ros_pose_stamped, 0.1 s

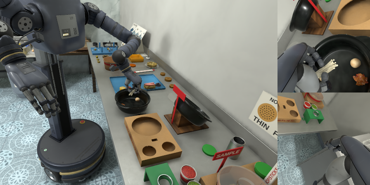R 455 -424 264, 0 0 -100, 100 0 0, 96, tips 15 -12 123, 21 106 124, 4 106 125, -13 107 122, -28 104 102. L 510 59 78, 0 0 -100, -99 -11 0, 6, tips 17 -31 106, 18 -60 107, 7 -44 67, -10 -41 60, -22 -40 54. Base. Camera 898 -672 582, -37 77 -51, 88 48 8
right_pose: {position: {x: 0.4554, y: -0.4238, z: 0.2638}, orientation: {x: -0.707, y: -0.707, z: 0.000, w: 0.000}}
right_gripper: {position: 0.0960}
right_thumb: {thumb_x: 0.0149, thumb_y: -0.0120, thumb_z: 0.1231}
right_index: {index_x: 0.0211, index_y: 0.1056, index_z: 0.1242}
right_middle: {middle_x: 0.0039, middle_y: 0.1063, middle_z: 0.1253}
right_ring: {ring_x: -0.0125, ring_y: 0.1067, ring_z: 0.1216}
right_little: {little_x: -0.0282, little_y: 0.1043, little_z: 0.1022}
left_pose: {position: {x: 0.5101, y: 0.0587, z: 0.0783}, orientation: {x: 0.747, y: -0.665, z: -0.001, w: 0.000}}
left_gripper: {position: 0.0062}
left_thumb: {thumb_x: 0.0174, thumb_y: -0.0307, thumb_z: 0.1059}
left_index: {index_x: 0.0182, index_y: -0.0599, index_z: 0.1070}
left_middle: {middle_x: 0.0067, middle_y: -0.0439, middle_z: 0.0665}
left_ring: {ring_x: -0.0102, ring_y: -0.0407, ring_z: 0.0596}
left_little: {little_x: -0.0218, little_y: -0.0405, little_z: 0.0540}
base: {forward: 0.0000, left: 0.0000, turn_left: 0.000}

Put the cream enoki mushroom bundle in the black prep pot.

right_pose: {position: {x: 0.4551, y: -0.4229, z: 0.2641}, orientation: {x: -0.707, y: -0.707, z: 0.000, w: 0.000}}
left_pose: {position: {x: 0.5120, y: 0.0494, z: 0.0401}, orientation: {x: 0.726, y: -0.688, z: -0.001, w: 0.000}}
left_gripper: {position: 0.0040}
left_thumb: {thumb_x: 0.0173, thumb_y: -0.0313, thumb_z: 0.1052}
left_index: {index_x: 0.0181, index_y: -0.0578, index_z: 0.1062}
left_middle: {middle_x: 0.0066, middle_y: -0.0439, middle_z: 0.0664}
left_ring: {ring_x: -0.0104, ring_y: -0.0409, ring_z: 0.0595}
left_little: {little_x: -0.0213, little_y: -0.0404, little_z: 0.0538}
